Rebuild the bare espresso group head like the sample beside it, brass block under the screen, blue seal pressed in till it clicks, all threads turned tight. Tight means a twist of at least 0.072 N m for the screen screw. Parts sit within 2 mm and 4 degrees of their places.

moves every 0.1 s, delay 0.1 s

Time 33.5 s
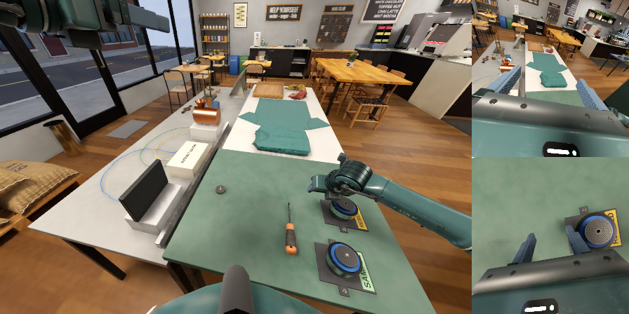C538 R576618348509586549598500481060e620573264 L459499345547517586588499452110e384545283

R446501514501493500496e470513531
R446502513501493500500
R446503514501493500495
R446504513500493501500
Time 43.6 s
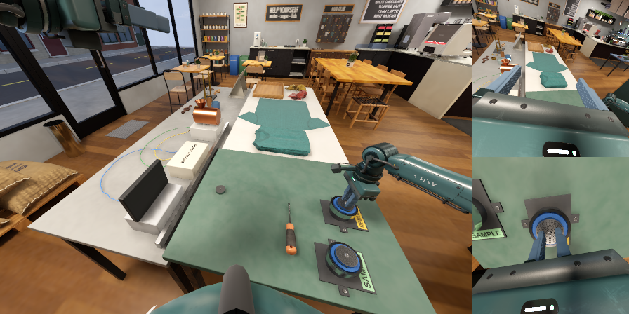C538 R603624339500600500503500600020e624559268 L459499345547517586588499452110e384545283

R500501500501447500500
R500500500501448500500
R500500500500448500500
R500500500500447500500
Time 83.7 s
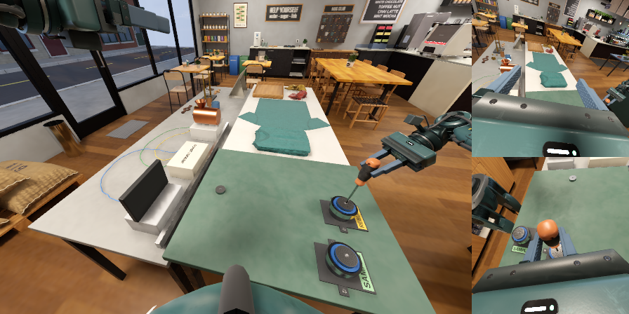C538 R600583339423563493490499600032e625547270 L459499345548517586588499452110e384545283

hold
hold
hold
hold
hold
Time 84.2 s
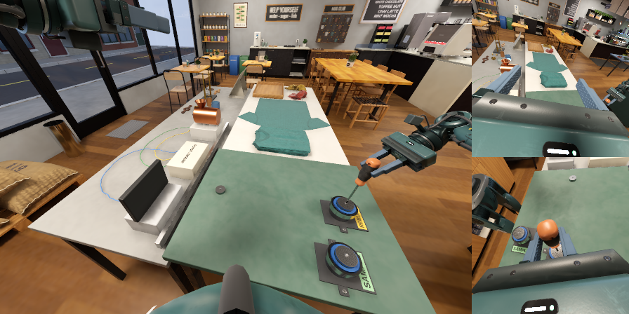C538 R600583338423563493490499599032e625547270 L459499345547517586588499452110e384545283

hold
R499501500500506500500
R499503500500513500500
R499504501500517500500
R499505501500518500500
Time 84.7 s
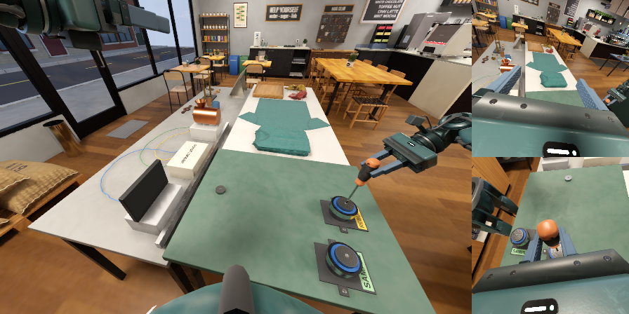C538 R600583339422563500499499600032e627547266 L459499345548517586588499452110e384545283

R499506502499517500500
R500505502499517500500
R500505502499517500500
R500505502499518500500
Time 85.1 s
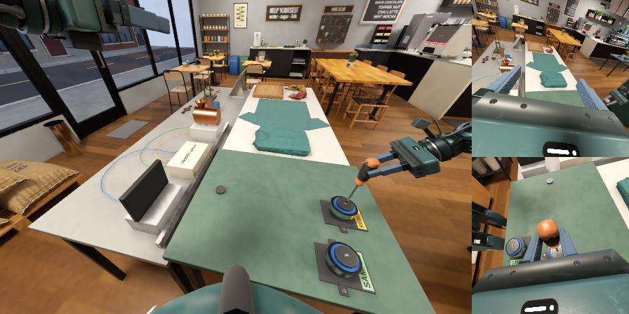C538 R601583339425563520524498597032e632545255 L459499345548517586588499452110e384545283

R500505502499518500500
R500505501499518500500
R500505501499517500500
R501505501499517500500
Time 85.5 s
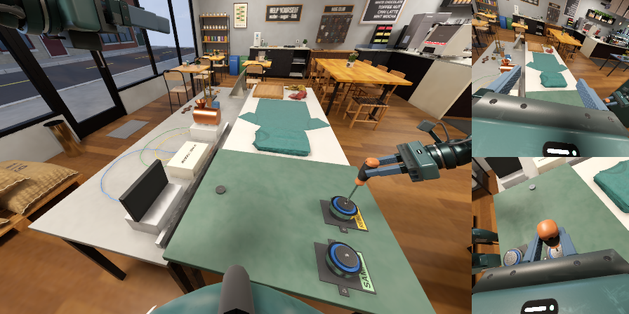C538 R601583340432562539548499587032e634543245 L459499345548517586588499452110e384545283

R501505501499517500500
R501505500499518500500
R499505500499518499500
R501505501498517500500
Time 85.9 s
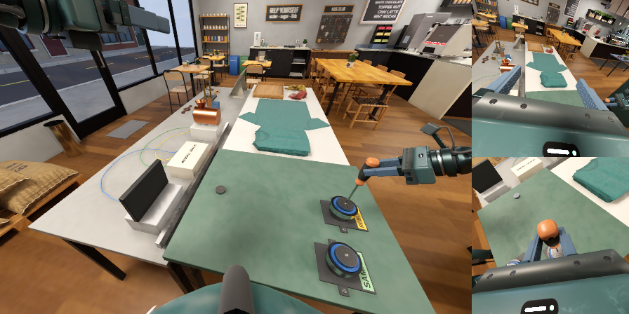C538 R601583340444562555569498572032e635541236 L459499345548517586588499452110e384545283

R501505501498517500500
R501505501498518500500
R501505501498518500500
R501505501498517500500
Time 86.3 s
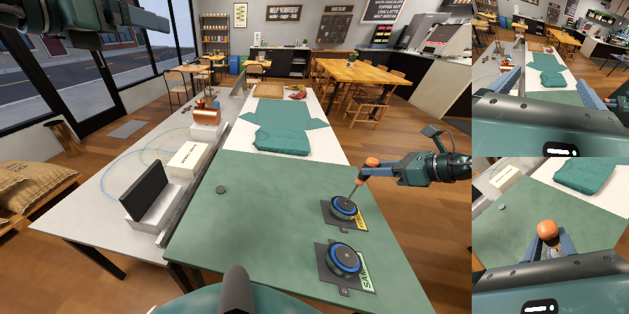C538 R602583341460562567585498552032e635539231 L459499345548517586588499452110e384545283

R500504499499517500500
R500504499499518500500
R502504500498518501500
R502505500498518501500
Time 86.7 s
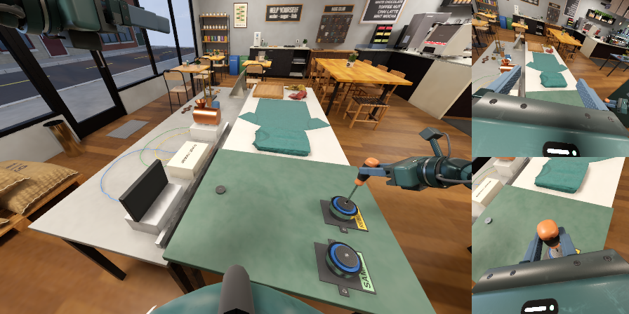C538 R602584341478562575595498530032e635538229 L459499345548517586588499452110e384545283

R502505500498518501500
R502505500498519501500
R502505500498519501500
R502504501498519501500
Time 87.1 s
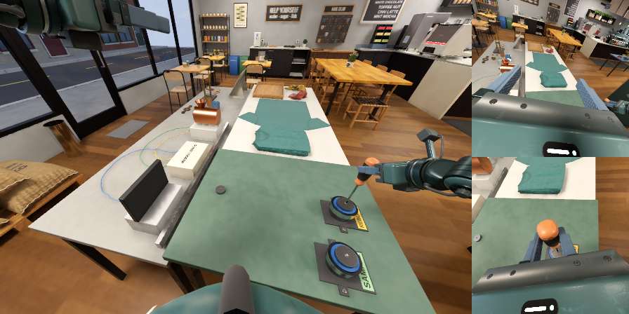C538 R602584341497562578600498506032e635539231 L459499345548517586588499452110e384545283

R503504499499515502500
R500500500500498500500
hold
hold
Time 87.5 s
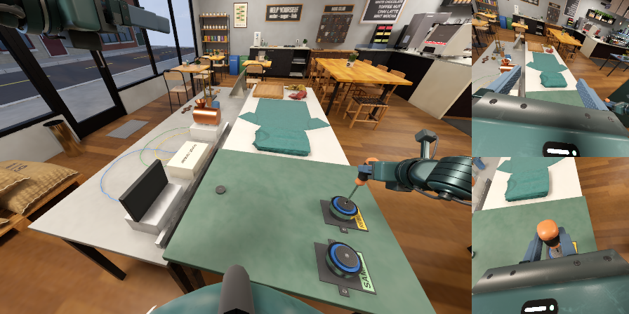C538 R603584341508562578600498491032e635540233 L459499345548517586588499452110e384545283

hold
hold
R500501500500503500500
R500501500500507500500
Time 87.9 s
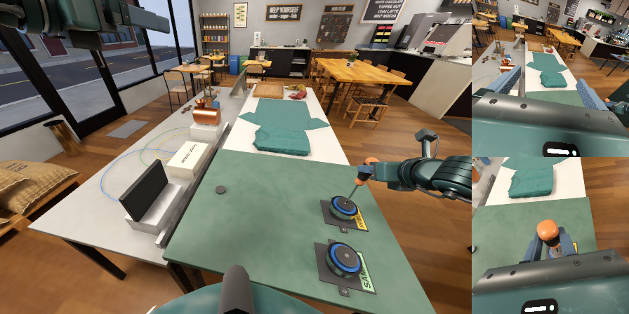C538 R602584341506562578600498495032e635540233 L459499345548517586588499452110e384545283

R501501500500508500500
R501502500500508500500
R502502500500509501500
R500500500500498500500
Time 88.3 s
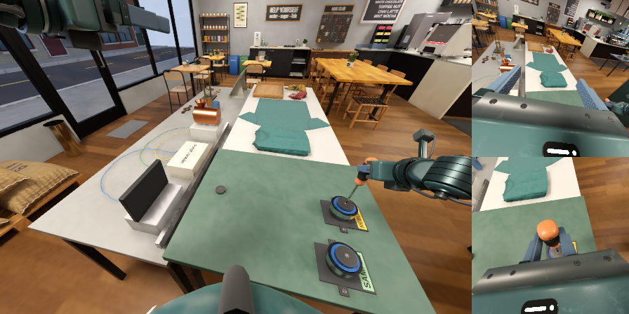C538 R603584341513562577599498485032e635541236 L459499345548517586588499452110e384545283

hold
hold
hold
hold
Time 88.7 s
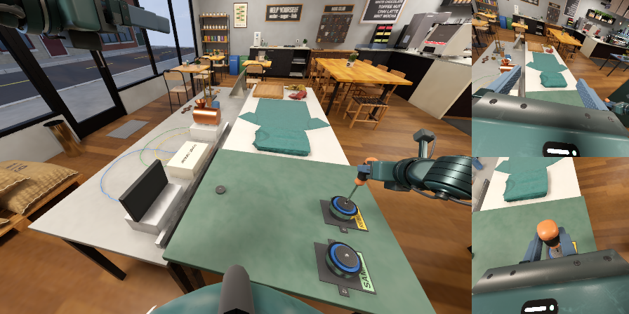C538 R602584341512562578599498487032e635541235 L459499345548517586588499452110e384545283

R499494502499499500500
R497488503498496500500
R495488510493488500500
R493491516489480500500
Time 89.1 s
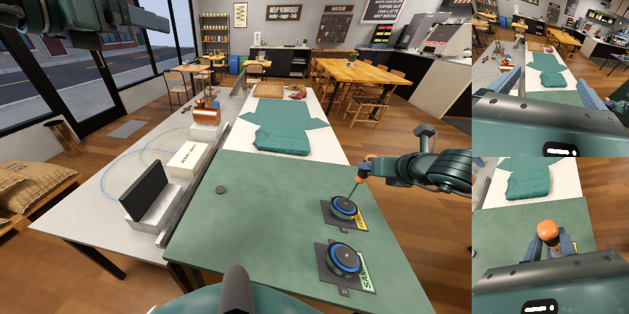C538 R602581342508564576600497491032e635541235 L459499345547517586588499452110e384545283

R486493520487474499500
R481494521486472498500
R473496519486470496500
R469499517486470495500
